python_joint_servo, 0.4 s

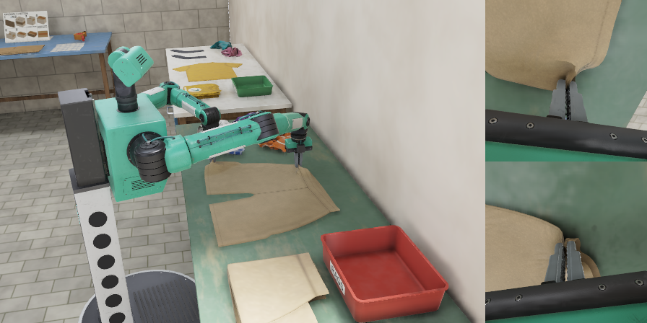R joints 96 -1 -121 47 -64 71 -35, 753 0 29, 2 1 -100, 97 -23 1, 4. L joints 81 51 -89 131 81 -90 -24, 420 189 44, 0 1 -100, -97 24 0, 3. Torso joints 547. Base. Camera -176 -1602 968, 34 83 -45, 92 -40 -3
right.servo_j([1.681, -0.012, -2.104, 0.821, -1.114, 1.248, -0.604])
right.gripper.move(0.004)
left.servo_j([1.405, 0.887, -1.556, 2.289, 1.413, -1.564, -0.414])
left.gripper.move(0.003)
torso.move(0.547)
base.move(0.000, 0.000, 0.000)

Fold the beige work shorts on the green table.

right.servo_j([1.736, 0.070, -2.103, 0.931, -1.073, 1.198, -0.604])
right.gripper.move(0.000)
left.servo_j([1.496, 0.775, -1.498, 2.300, 1.532, -1.659, -0.293])
left.gripper.move(0.001)
